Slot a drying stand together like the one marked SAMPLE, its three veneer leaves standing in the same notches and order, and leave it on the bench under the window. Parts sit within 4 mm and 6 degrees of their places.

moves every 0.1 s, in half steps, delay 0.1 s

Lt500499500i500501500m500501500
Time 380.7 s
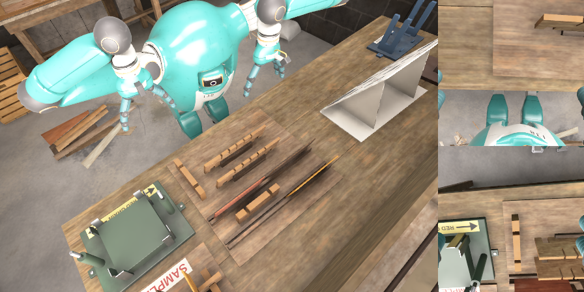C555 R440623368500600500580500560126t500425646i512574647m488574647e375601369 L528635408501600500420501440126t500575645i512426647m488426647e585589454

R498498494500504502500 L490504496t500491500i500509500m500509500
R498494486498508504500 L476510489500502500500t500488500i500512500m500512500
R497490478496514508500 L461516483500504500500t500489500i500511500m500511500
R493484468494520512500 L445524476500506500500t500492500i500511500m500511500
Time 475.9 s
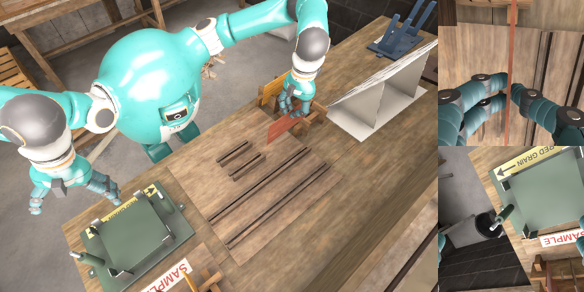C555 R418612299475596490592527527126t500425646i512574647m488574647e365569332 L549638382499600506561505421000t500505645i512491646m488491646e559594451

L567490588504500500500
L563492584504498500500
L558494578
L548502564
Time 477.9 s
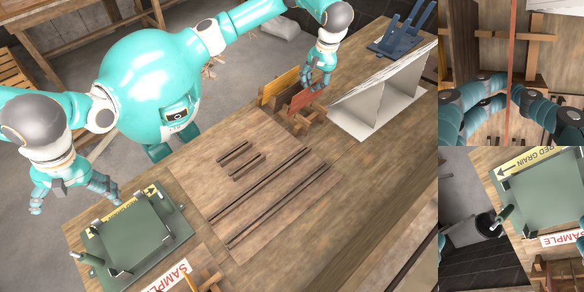C555 R418612299475596490592527527126t500425646i512574647m488574647e365569332 L568642407498600503561504421000t500505645i512491646m488491646e558598477

L500512500
L500512500
L500510500
L500510500
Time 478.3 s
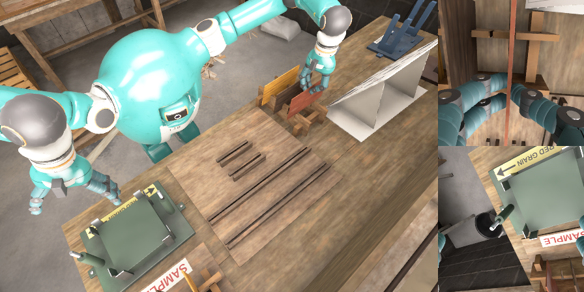C555 R418612299475596490592527527126t500425646i512574647m488574647e365569332 L568645407498600503561504421000t500505645i512491646m488491646e558599478

L500512500
L500512500
L500512500
L500512500
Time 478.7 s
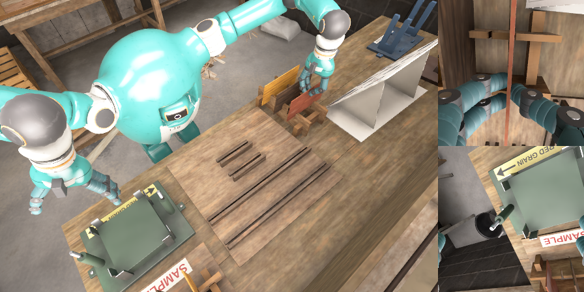C555 R418612299475596490592527527126t500425646i512574647m488574647e365569332 L568647407498600503561504421000t500505645i512491646m488491646e558599478

L500512502
L500510502
L500510500
L500510500
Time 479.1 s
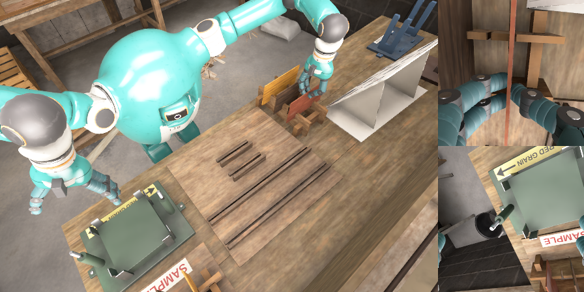C555 R418612299475596490592527527126t500425646i512574647m488574647e365569332 L568649407498600503561504421000t500505645i512491646m488491646e558600478

L500510500
L502506500
hold
hold
Lt500486493i500513494m500514494
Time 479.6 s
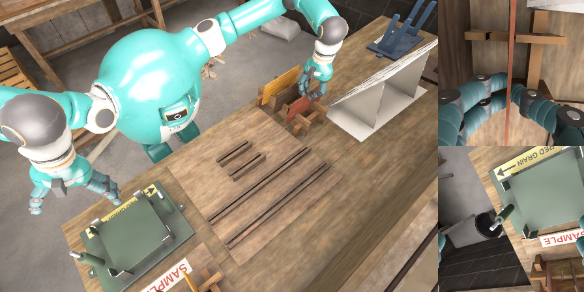C555 R418612299475596490592527527126t500425646i512574647m488574647e365569332 L568651407498600503561504421000t500507645i512490646m488490647e558600479

L500500500t500495498i500505498m500505498
Lt500501500i500499500m500499500
L500498500t500502500i500498500m500498500
L500496500t500503500i500497500m500497500
L500492500t500504500i500496500m500496500
L500482500t500514500i500488500m500489500
L500472500t500514500m500489500
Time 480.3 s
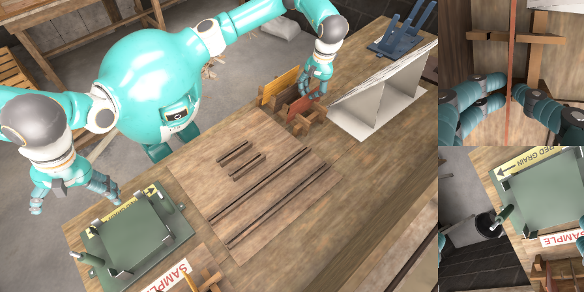C555 R418612299475596490592527527126t500425646i512574647m488574647e365569332 L568649408498600503561504421011t500513645i512485646m488485647e558600478

L498460500m500492500
L496452504t500505500
L488444516
L477442529
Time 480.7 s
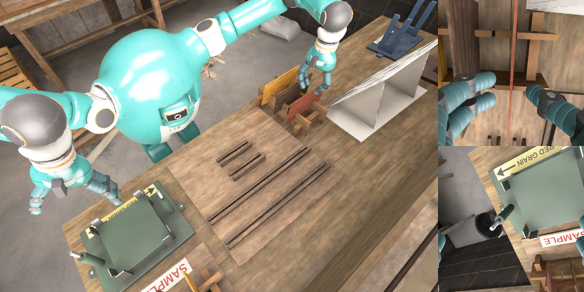C555 R418612299475596490592527527126t500425646i512574647m488574647e365569332 L567639409498600503561504421029t500524645i512477646m488477647e557598479

L471448535
L473460535
L479472527
L485482518
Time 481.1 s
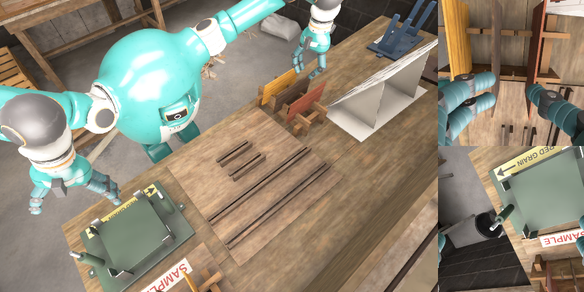C555 R418612299475596490592527527126t500425646i512574647m488574647e365569332 L561630416498600503561503421030t500524645i512477646m488477647e555596484

L492490508
L498496502
hold
hold
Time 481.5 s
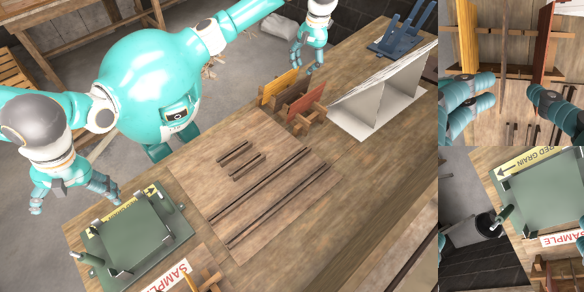C555 R418612299475596490592527527126t500425646i512574647m488574647e365569332 L560628417498600503561504421030t500524645i512477646m488477647e554596485

hold
hold
hold
hold
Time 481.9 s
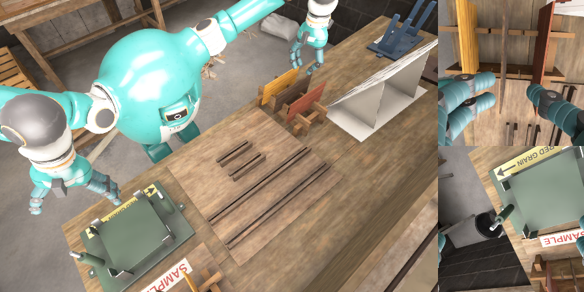C555 R418612299475596490592527527126t500425646i512574647m488574647e365569332 L560628417498600503561504421030t500524645i512477646m488477647e554596484

hold
hold
hold
hold
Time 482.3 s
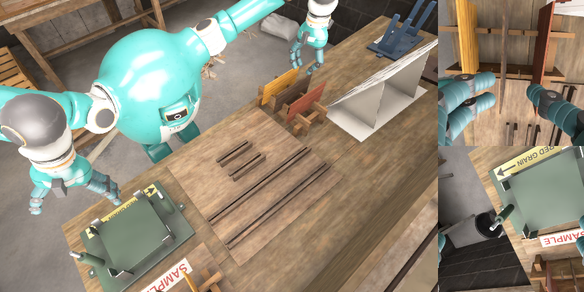C555 R418612299475596490592527527126t500425646i512574647m488574647e365569332 L560628417498600503561504421030t500524645i512477646m488477647e554596484

done
